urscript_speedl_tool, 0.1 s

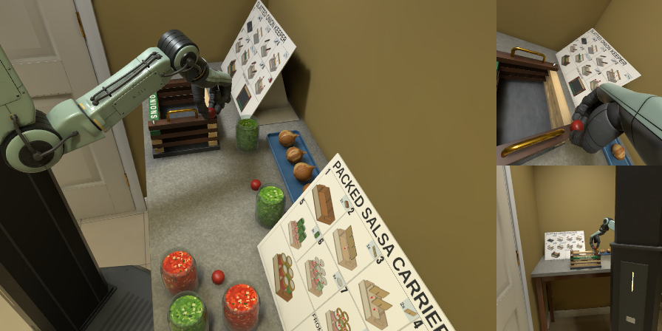R -94 574 845, 0 100 1, 53 0 85, 18, tips 19 37 148, 30 74 149, 8 74 149, -13 49 72. Base. Camera 711, 1 68 73, 100 -2 0

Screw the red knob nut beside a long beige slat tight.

speedl(in_tool([0.000, 0.000, 0.000, 0.00, 0.01, 1.06]), a=5)
rq_move(247)
set_thumb([0.000, 0.000, 0.000])
set_index([0.000, 0.000, 0.000])
set_middle([0.000, 0.000, 0.000])
set_ring([0.000, 0.003, -0.010])
set_base([0.000, 0.000, 0.00])
